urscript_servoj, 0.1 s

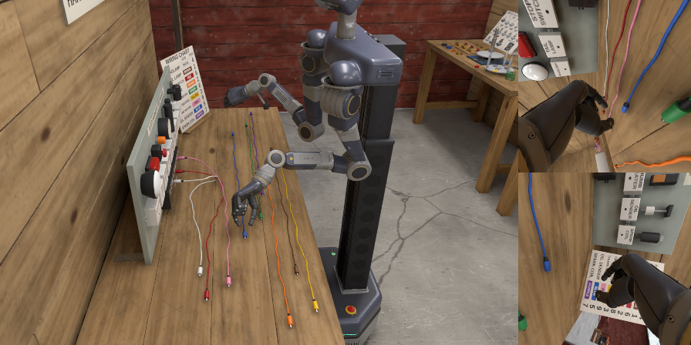R joints 46 4 -1 114 27 -65 -92, 432 -468 969, 37 -67 -64, 87 49 0, 12, tips 15 28 125, 16 66 126, 6 44 74, -10 40 66, -21 39 59. L joints 40 -21 -38 110 -59 -53 -6, 389 318 875, -1 77 -64, -100 -1 0, 13, tips 15 -27 124, 15 -66 125, 6 -44 74, -10 -40 66, -21 -39 60. Torso joints 635. Base. Camera 408 1407 1733, -5 -85 -52, -100 6 0
servoj([0.8049, 0.0652, -0.0126, 1.9936, 0.4794, -1.1301, -1.5977]) # right
rq_move(222) # right
set_thumb([0.015, 0.028, 0.125]) # right
set_index([0.016, 0.066, 0.126]) # right
set_middle([0.006, 0.044, 0.074]) # right
set_ring([-0.010, 0.040, 0.066]) # right
set_little([-0.021, 0.039, 0.059]) # right
servoj([0.6929, -0.3599, -0.6693, 1.9263, -1.0280, -0.9255, -0.1060]) # left
rq_move(221) # left
set_thumb([0.015, -0.027, 0.124]) # left
set_index([0.015, -0.066, 0.125]) # left
set_middle([0.006, -0.044, 0.074]) # left
set_ring([-0.010, -0.040, 0.066]) # left
set_little([-0.021, -0.039, 0.060]) # left
set_torso([0.635])
set_base([0.000, 0.000, 0.0000])

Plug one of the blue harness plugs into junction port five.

servoj([0.8222, 0.0867, 0.0090, 1.9812, 0.4572, -1.1309, -1.5741]) # right
set_index([0.015, 0.066, 0.126]) # right
servoj([0.6978, -0.3518, -0.6765, 1.8938, -1.0517, -0.9299, -0.0637]) # left
rq_move(222) # left
set_index([0.014, -0.066, 0.125]) # left
set_middle([0.006, -0.043, 0.075]) # left
set_ring([-0.010, -0.041, 0.066]) # left
